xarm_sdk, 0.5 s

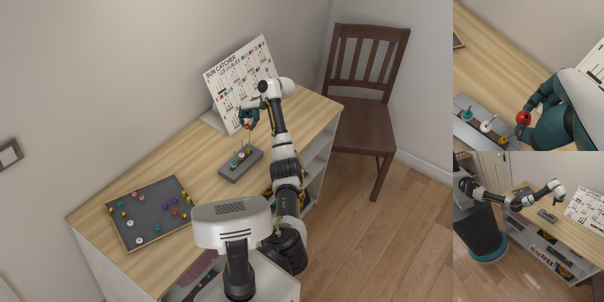R 532 -587 997, -3 15 -99, 97 24 0, 9, tips 15 30 125, 15 63 125, 6 45 63, -10 42 56, -22 42 51. Base. Camera -230 302 2063, 49 -50 -72, -71 -70 0
arm.set_servo_cartesian([531.7, -587.2, 997.3, 179.8, -8.6, 103.8])
arm.set_gripper_position(83)
arm.move_thumb(15.1, 29.6, 124.5)
arm.move_index(15.2, 63.0, 125.3)
arm.move_middle(6.4, 44.9, 63.0)
arm.move_ring(-9.9, 41.9, 56.2)
arm.move_little(-21.8, 41.6, 51.4)
base.move(0.0, 0.0, 0.0)

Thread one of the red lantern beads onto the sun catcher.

arm.set_servo_cartesian([531.6, -603.9, 1001.9, 180.1, -8.1, 103.8])
arm.set_gripper_position(0)
arm.move_thumb(15.2, 38.2, 122.1)
arm.move_index(16.4, 55.0, 123.6)
arm.move_middle(6.3, 44.9, 63.0)
arm.move_ring(-10.0, 41.8, 56.3)
arm.move_little(-21.0, 40.8, 51.9)
base.move(0.1, 0.0, 0.0)
